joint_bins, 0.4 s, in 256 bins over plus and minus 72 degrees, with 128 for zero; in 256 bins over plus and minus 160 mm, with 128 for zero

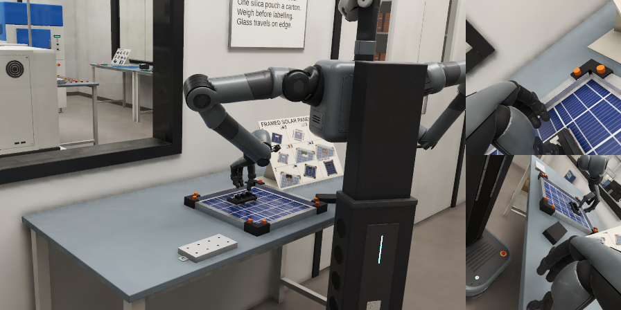R joints 66 102 -123 116 -34 35 55, 297 -294 74, 0 0 -100, -9 100 0, 39, tips 17 19 124, 26 75 125, 6 74 125, -13 40 66. L joints -1 89 -65 139 -12 -63 122, 340 287 59, 3 -6 -100, -88 -47 0, 33, tips 17 -22 123, 26 -72 124, 6 -72 125, -13 -40 65. Torso joints 728. Base. Camera -1377 763 620, 94 -23 -24, -23 -97 4

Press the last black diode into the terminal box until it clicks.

128 127 128 128 128 128 129 104 128 128 128 128 128 128 128 128 128 128 128 128 127 124 128 121 126 133 129 87 128 128 128 128 128 128 128 128 128 128 128 129 128 128 128 128
